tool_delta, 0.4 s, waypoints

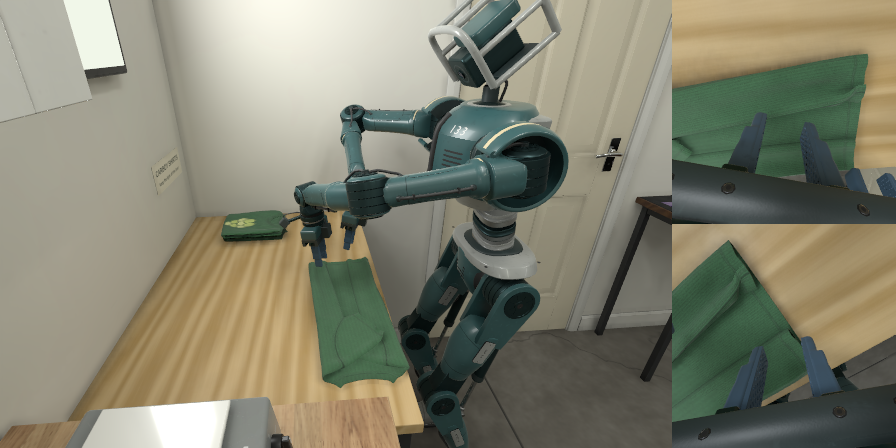R 32 576 1036, -14 99 1, 29 3 96, 35. L -54 572 934, 14 99 -1, 27 -3 96, 35. Base. Camera 1458, -1 44 90, 100 2 0

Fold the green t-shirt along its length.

R464507526503504452500 L546570534495497453500 B500500500
